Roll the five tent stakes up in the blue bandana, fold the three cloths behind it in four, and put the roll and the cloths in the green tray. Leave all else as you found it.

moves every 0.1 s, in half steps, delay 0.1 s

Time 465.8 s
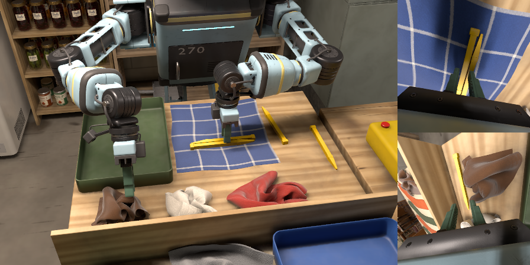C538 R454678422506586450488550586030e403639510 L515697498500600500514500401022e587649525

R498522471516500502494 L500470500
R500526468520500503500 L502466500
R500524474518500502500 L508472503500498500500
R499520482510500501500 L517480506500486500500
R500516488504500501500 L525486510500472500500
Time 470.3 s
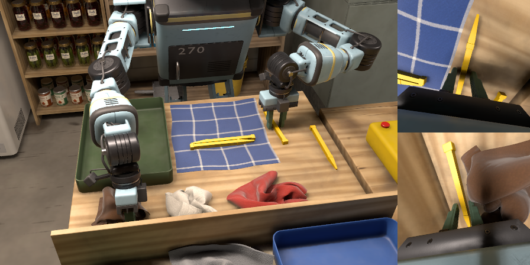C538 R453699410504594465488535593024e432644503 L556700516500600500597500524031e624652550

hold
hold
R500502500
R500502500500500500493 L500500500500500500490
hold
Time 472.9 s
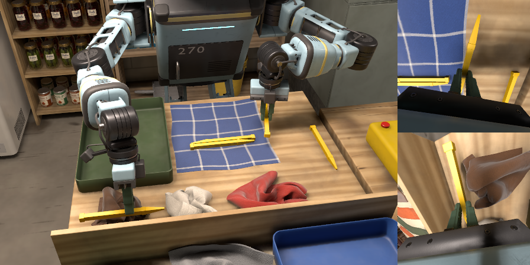C538 R453684415505594466487534593012e421638504 L547689512501600500599499488011e617647541

R501478510 L469496490500532502500
R501476510 L469496490500534502500
R501478510 L469494490500534500500
R501480510 L469496490498532500500
R500480512 L469496490498532500500
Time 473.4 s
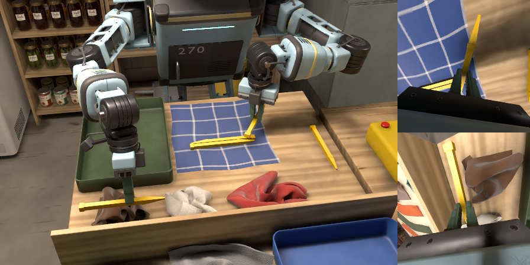C538 R454678418505594466487534593012e418636505 L538688510500600500591500458011e609646536

R502482516 L469498490500534500500e476490483
R505486523502500500500 L469500490500534500500
R504492529506500501500 L467504489500534500500
R506494533508500501500 L465506489500534502500
R505496537508500503500 L463508489500534502500
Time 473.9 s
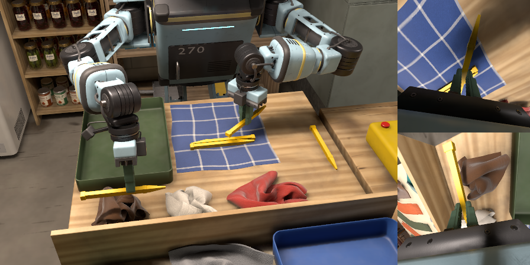C538 R455674424504595469487532594012e413634506 L529688506501600500570499429011e600645530

R505496537508500503500 L463508491500534500500
R507496537508500501500e485490504 L465508491500534500500
R507496537508500499500 L465506489498534500500
R505498537508500501500 L465506489498534500500
R507498537508500501500 L465506491500534500500
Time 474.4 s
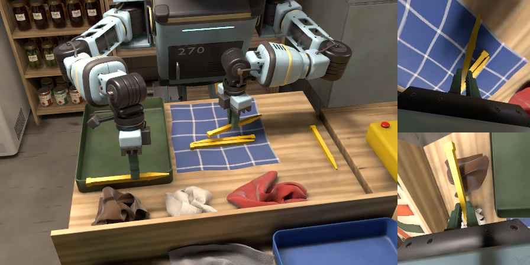C538 R456673434503597475487525596012e408633508 L519690503501600499544499410011e591646526

R507498537508500501500 L465508491500534500500
R507496539510500501500 L467510491500534502500
R508496542510500501500 L471510492500532502500
R510498542508500501500 L481512493500520500500
R512500542508500501500 L490514497
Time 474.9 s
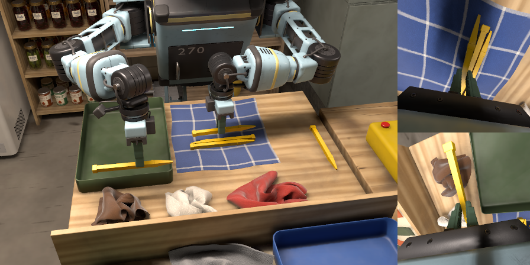C538 R458672445502599483487517598012e405633509 L510693501500600500515500401011e583647523

R508500527 L496510499
R503500510
hold
hold
L502504500
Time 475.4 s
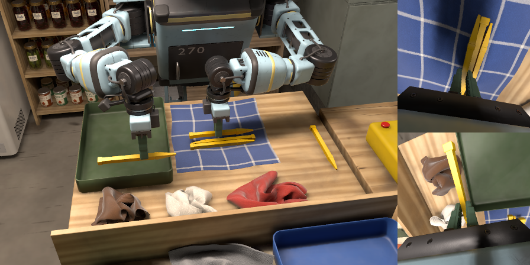C538 R460672450502599486487514598012e404634509 L509694501500600500514500401011e582648523

L502508500
L500510500e500496500
L500510500
hold
L500504500
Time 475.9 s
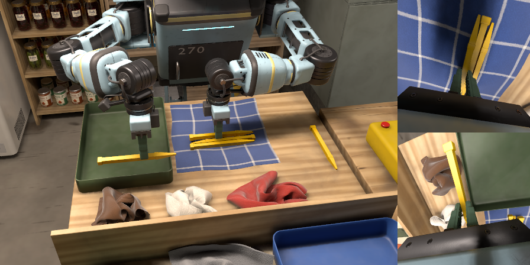C538 R460672450502599486487514598012e404634509 L509697501500600500514500401011e583648523

hold
hold
L500500500500500500511
hold
hold
hold
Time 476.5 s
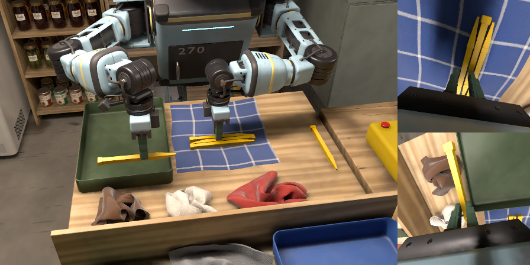C538 R460672450502599486487514598012e404634509 L509697501500600500514500401022e583648523

hold
hold
R501500504 L500484500
R505500511 L500470500
R506500515 L504468501
R510502516 L512472500500498500500
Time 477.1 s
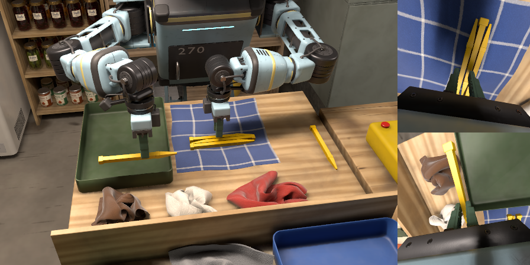C538 R461672452502599486487514598012e404634509 L510692501500600500514500401022e583646523

R517504521504500501500 L529478498500486500500
R524506528506500501500 L543484496500472500500
R530506530506500501500 L553490495500466500500
R532506533506500501500 L559494496500466500500
R532508533506500501500 L561496496500466500500
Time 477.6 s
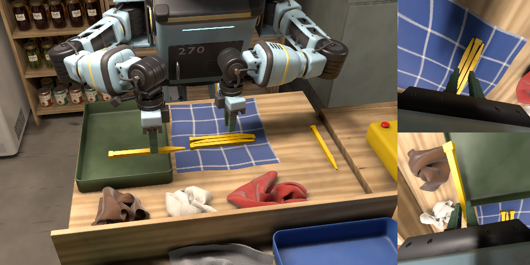C538 R466674458501599489487511599012e405635509 L520688500500600499533499406022e590644525

R532508533506498501500 L561494496500464500500
R532508533506498501500e515496494 L559492496500466498500
R532508533508500501500 L561492496502466498500e547492525
R530506532 L561494496502466500500e547490527
R532506533506500501500 L561494496500466500500
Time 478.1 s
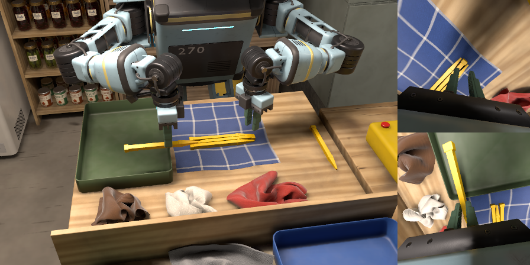C538 R476676468500600496486504599012e410635507 L538686499500600500565500424022e606643533

R536508533506500501500 L559496496500466500500
R538510533506500501500 L559496494500466500500
R544512534504500501500 L562498492500466498500
R550512535 L562500492500466498503
R556514536 L560504490500466500500
